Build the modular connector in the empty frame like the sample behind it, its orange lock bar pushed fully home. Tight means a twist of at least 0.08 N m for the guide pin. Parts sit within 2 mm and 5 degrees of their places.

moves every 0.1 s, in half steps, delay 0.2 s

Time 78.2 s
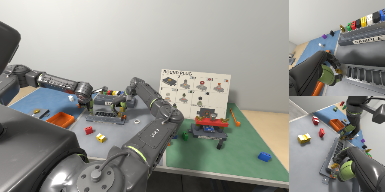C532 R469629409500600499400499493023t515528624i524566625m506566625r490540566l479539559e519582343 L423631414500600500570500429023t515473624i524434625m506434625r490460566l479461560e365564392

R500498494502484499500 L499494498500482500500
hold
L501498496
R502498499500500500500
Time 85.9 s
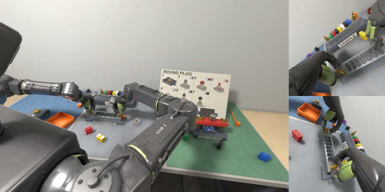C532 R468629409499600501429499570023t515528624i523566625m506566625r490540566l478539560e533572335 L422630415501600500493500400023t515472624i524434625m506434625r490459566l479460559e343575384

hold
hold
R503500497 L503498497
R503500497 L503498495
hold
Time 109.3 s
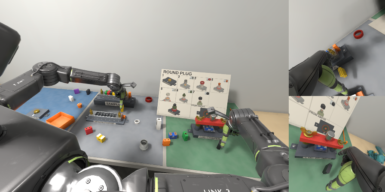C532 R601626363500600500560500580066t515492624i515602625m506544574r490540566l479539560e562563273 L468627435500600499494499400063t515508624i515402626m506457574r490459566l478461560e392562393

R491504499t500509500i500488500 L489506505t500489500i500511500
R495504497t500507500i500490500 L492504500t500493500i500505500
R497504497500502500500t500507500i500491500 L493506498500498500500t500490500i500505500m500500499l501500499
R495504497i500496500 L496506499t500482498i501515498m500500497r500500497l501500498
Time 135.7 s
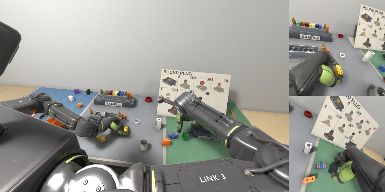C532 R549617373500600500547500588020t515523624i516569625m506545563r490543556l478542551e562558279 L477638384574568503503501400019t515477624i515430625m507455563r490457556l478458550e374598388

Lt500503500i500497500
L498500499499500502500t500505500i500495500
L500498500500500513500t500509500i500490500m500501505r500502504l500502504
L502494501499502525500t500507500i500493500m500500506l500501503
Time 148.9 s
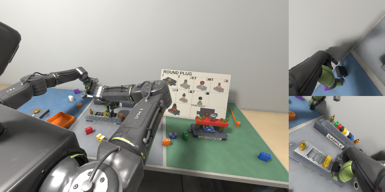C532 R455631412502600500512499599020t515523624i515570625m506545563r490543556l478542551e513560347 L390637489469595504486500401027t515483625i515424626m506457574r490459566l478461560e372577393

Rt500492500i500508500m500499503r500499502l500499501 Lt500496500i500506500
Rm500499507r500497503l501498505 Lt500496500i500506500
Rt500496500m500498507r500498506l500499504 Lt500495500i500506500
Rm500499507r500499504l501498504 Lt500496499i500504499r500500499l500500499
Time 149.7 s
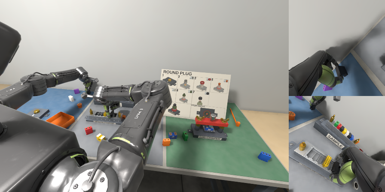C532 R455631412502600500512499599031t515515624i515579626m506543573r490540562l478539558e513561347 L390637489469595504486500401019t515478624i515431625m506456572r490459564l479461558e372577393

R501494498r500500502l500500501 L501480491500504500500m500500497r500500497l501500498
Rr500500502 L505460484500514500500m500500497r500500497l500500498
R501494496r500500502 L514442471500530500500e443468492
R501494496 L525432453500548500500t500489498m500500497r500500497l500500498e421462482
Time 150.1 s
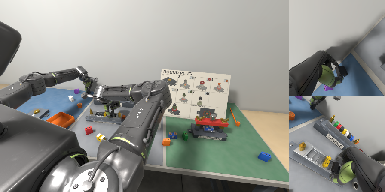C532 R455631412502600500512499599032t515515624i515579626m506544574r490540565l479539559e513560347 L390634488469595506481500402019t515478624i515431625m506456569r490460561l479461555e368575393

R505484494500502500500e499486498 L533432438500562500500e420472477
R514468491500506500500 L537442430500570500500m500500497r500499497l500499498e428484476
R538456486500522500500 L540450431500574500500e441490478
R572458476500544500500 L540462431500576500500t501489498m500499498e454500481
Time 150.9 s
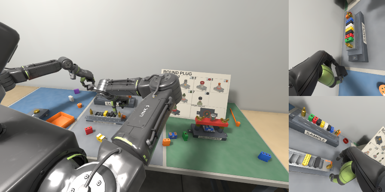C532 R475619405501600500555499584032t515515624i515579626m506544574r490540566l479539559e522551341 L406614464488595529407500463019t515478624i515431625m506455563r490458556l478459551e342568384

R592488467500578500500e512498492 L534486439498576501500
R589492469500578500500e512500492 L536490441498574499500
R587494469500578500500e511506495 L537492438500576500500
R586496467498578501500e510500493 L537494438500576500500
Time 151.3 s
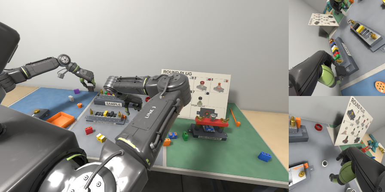C532 R495617398500600500592500540032t515515624i515579626m506544574r490540566l479539559e526551338 L414611451505595531402500519019t515478624i515431625m506455563r490458556l478459551e344570384

R586498467498576501500e508490491 L537496438498574501500
R584498468499576498500e504484493 L537500438498574501500
R585500470499576498500e508492491 L537502438500574500500
R587502469500576500500e510498493 L539506436501574502500
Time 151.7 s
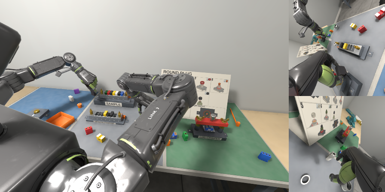C532 R515617390500600499597500475032t515515624i515579626m506544574r490540566l479539559e529549335 L424611436523595521433500574019t515478624i515431625m506455563r490458556l478459551e352572388

R590504466500578500500e514502490 L543510435499574502500
R590504466501576498500e518514490 L545514434498570501500
R594510465499574498500e522526489 L541520435500564500500
R596514464500574500500e524534489 L537526443501554502500
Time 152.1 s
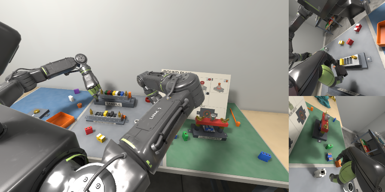C532 R533618385500600500571500430032t515515624i515579626m506544574r490540566l479539559e533549333 L432613423530595508475500597019t515478624i515431625m506455563r490458556l478459551e364573392

R590516466502566499500e522534489 L530528453501542502500
R580520469500554500500e515536493 L521524466500530500500
R563522474499542498500e506534500 L511516480500518500500
R544520480499528498500 L503508491
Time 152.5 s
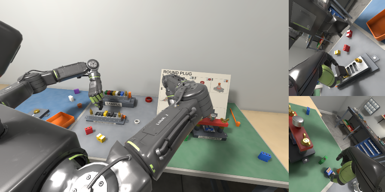C532 R555623377499600500525500403032t515515624i515579626m506544574r490540566l479539559e538556330 L439620412531595497511500599019t515478624i515431625m506455563r490458556l478459551e372575393

R526512488500516500500
hold
hold
hold
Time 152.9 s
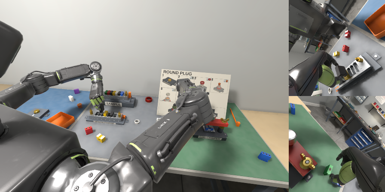C532 R560626375499600500514500401032t515515624i515579626m506544574r490540566l479539559e539560330 L440620412531595497512500599019t515478624i515431625m506455563r490458556l478459551e373576393

hold
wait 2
R495498497 L498500501
L496500501
hold
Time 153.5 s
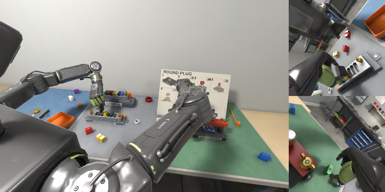C532 R559626375499600500514500401032t515515624i515579626m506544574r490540566l479539559e539560330 L440620412531595497512500599019t515478624i515431625m506455563r490458556l478459551e373576393

hold
hold
R500512500 L500498500
R501526502 L501498504499500502500
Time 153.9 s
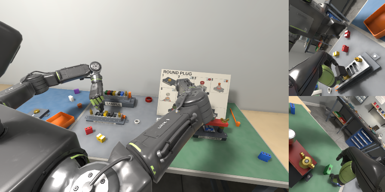C532 R559626375499600500514500401032t515515624i515579626m506544574r490540566l479539559e539560330 L439621412531595497512500599019t515478624i515431625m506455563r490458556l478459551e373576393

R499534502 L501508502
R498534501 L499518498
R498528499 L498524499
R497518497 L498522499
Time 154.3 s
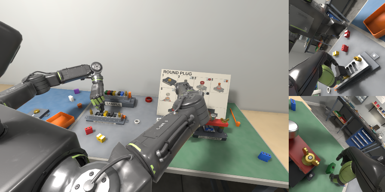C532 R559633376499600500514500401032t515515624i515579626m506544574r490540566l479539559e538565331 L440623413530595496512501599019t515478624i515431625m506455563r490458556l478459551e375577393

R497508497 L499516496
L499512496
L499512498
L499510498
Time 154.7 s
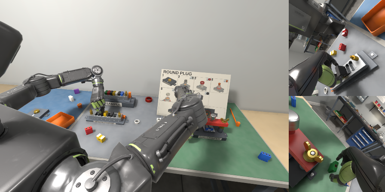C532 R559636376500600500514500401032t515515624i515579626m506544574r490540566l479539559e537566332 L440627413529595496512501599019t515478624i515431625m506455563r490458556l478459551e375579393

L499506498
L498500499
hold
hold
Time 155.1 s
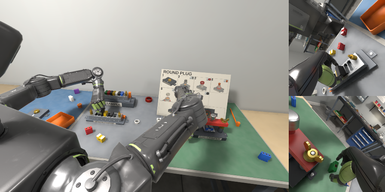C532 R559636376499600500514500401032t515515624i515579626m506544574r490540566l479539559e537566332 L440629413530595496512501599019t515478624i515431625m506455563r490458556l478459551e375580393

L499506498
L499514498
L499516498
L499512498
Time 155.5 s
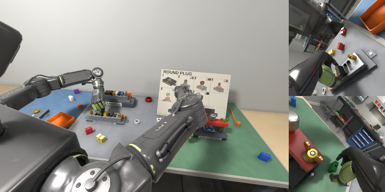C532 R559636376500600500514500401032t515515624i515579626m506544574r490540566l479539559e537566332 L440631413530595496512501599019t515478624i515431625m506455563r490458556l478459551e375581393

L499508498
hold
hold
Rt500505500i500495500 Lt500492498i501509498r500499499
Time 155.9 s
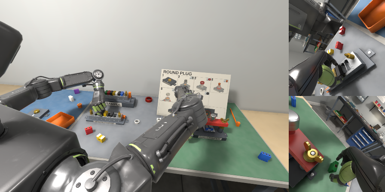C532 R559636376499600500514500401032t515515624i515579626m506544574r490540566l479539559e537566332 L440633413529595496512501599019t515478624i515431625m506455563r490458556l478459551e375582393

Lt500497500i500503500r500499500
Ri500494500 Lt500501500i500499500r500501500
Rt500504500i500494500 Lt500503500i500497500r500501500
Rt500504500i500494500 Lt500505500i500495500
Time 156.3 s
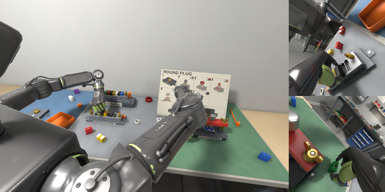C532 R559636376499600500514500401025t515519624i515574626m506544574r490540566l479539559e537566332 L440633413529595496512501599021t514479624i515429626m506455563r490458556l478459551e375582393

Ri500494500 Lt500508500i500491500m500501505r500500503l500501501
Rt500501500i500496500 L497498497t500505500i500493500m500502507r500501504l501502505
Rt500503500i501495499r500500499 Li500496500m500501509r500501507l500501504
Rt500508499i501491498m500500497r500500497l500500498 Lm500500506l500501503
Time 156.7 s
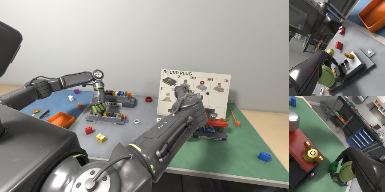C532 R559636376499600500514500401021t515521625i515570626m506544574r490540566l479539559e537566332 L440633413529595496512500599031t514485624i515422626m506457567r490459559l478460553e375582393

Rt501512498i502488497l501500497 L499498498m500499504r500500504l500500502
Rt501512497m500500497r500500497 Lt501500500r500500502
R499496496t501514497i501488497m500500497r500500497l501501497 L499496498r500500502l501500502
R499490496501498498500m500500497r500500497 Lm500500501r500500502
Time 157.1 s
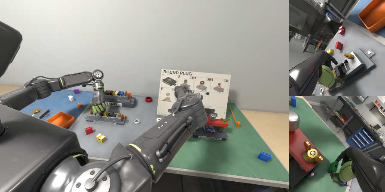C532 R559636376499600500514500401019t515522624i516568626m506544571r490540563l479539557e537566332 L440633413529595496512501599032t515486624i515421626m506456573r490460564l478460557e375582393

R493472498501492498500t501513498m500500497r500500497l500500498 Ll500500502
R485454498500482500500m500500497r500500497l500500498 L499496496l500500502
R466442500500464500500e506448486 L497494497
R450440501500448500500m500500497r500501498l500501498e504438484 L497490497
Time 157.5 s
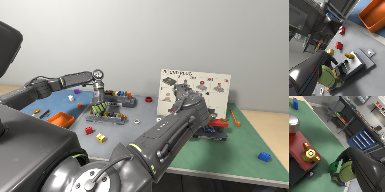C532 R558630376500600500521500402019t515522625i515568625m506544567r490540560l479540554e539562330 L440633413529595496512501599032t515486624i515421626m506456574r490460566l478461559e375582393

R434448504500436500500 L496476493500502500500e503486503
R425462502498430501500 L494464487501508504500e503476503
R423474503498430501500m500501498r499501499l500501499 L487462466503526510500
R426484504500436500500 L481470445505546515500e509470503
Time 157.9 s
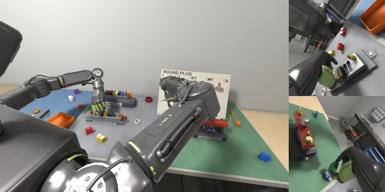C532 R542619377500600500568500427019t515522625i515568625m507544564r491541558l479541552e540549326 L439627411527596495517500599032t515486624i515421626m506456574r490460566l478461560e375579393

R430488503500444500500 L477480434508558519500e512450505
R435490501500454500500r500501499l500501499 L477488432510562520500e518440505
R448492501501468502500 L477496434510560518500e521438500
R463490501501480502500 L481500437511556515500e525442499
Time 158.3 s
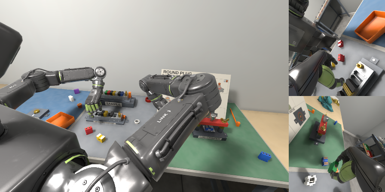C532 R529617378501600500590499456020t515522625i515568625m506545563r490542557l478542551e538544326 L434624399513599493553499585032t515486624i515421626m506456574r490460566l478461560e376569394

R480496498498490501500 L480508443510546514500e522456497
L483508451509538510500e516468497
R500500500500500500500 L486514460506528506500e510488499
L489514470503520503500e506500500
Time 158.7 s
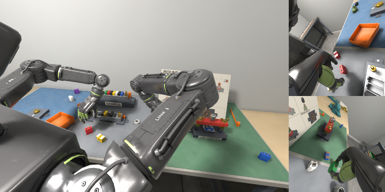C532 R524616378500600500594500465020t515522625i515568625m506545563r490542556l478542551e536543327 L429626385501600499582500558032t515486624i515421626m506456574r490460566l478461560e380558393

L493508483502510501500
hold
hold
L498512501
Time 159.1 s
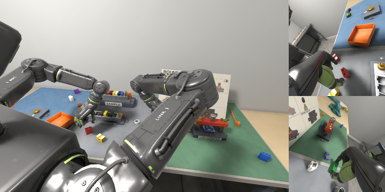C532 R524616379500600500594500465020t515522625i515568625m506545563r490542556l478542551e536543327 L428627383500600500585500553032t515486624i515421626m506456574r490460566l478461560e381558393

L499526502
L497532503
L498532501
L498528499
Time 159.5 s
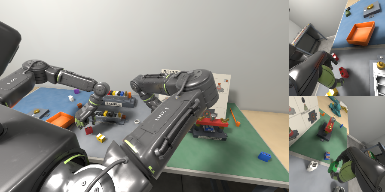C532 R524617379500600500594500465020t515522625i515568625m506545563r490542556l478542551e536543327 L428633384500600500585500553032t515486624i515421626m506456574r490460566l478461560e381561394

L499518498
L499508498
hold
L498498499
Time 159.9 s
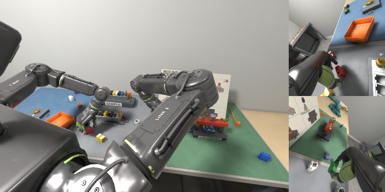C532 R524616379500600500594500465020t515522625i515568625m506545563r490542556l478542551e536543327 L428637384500600500585500553032t515486624i515421626m506456574r490460566l478461560e382564394

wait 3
Lt500495500i500505500
hold
Lt500495500i500506500
Lt500496500i500506500
Lt500496500i500506500
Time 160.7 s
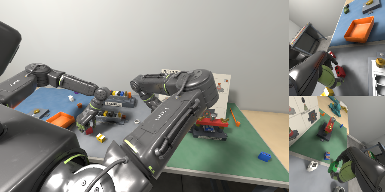C532 R524616379500600500594500465020t515522625i515568625m506545563r490542556l478542551e536543327 L428637384500600500585500553025t515481624i515426626m506456574r490460566l478461560e382564394

Lt500496500i500506500
Lt500496500
Li501505499
Lt500493499i501509498m500500498r500500498l501500498
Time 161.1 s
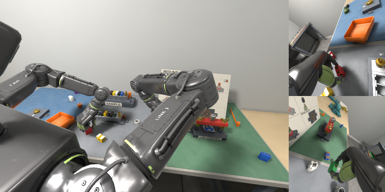C532 R524616379500600500594500465020t515522625i515568625m506545563r490542556l478542551e536543327 L428637384500600500585500553020t515479625i515430626m506456574r490460566l478461560e382564394

Lt501489498i502513497m500500497r500500497
R486492502502494499500 L499498498m500500497l501500497
R468482510500486500500 L499496498t501486497i502513497m500500497r500500497
R441476520500476500500 L496484501498496501500m500500497r500500497l500500498
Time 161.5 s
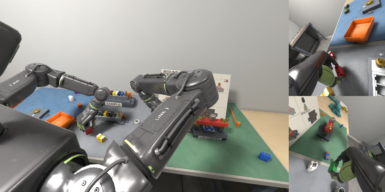C532 R522616379500600500595500468020t515522625i515568625m506545563r490542556l478542551e536543327 L428637384500600500585500553019t515478625i516432626m506456571r490460563l479461557e382564394

R415476530500462500500 L491464505498490501500m500500497r500500497l500500498e491480499
R394480537500448500500 L483446518500478500500e476468497
R385484542500438500500t500513497r500501499 L473432535502462499500t501488498i501513497m500500497r500500497l500499498
R381488543500432500500e442490535 L461434550500446500500
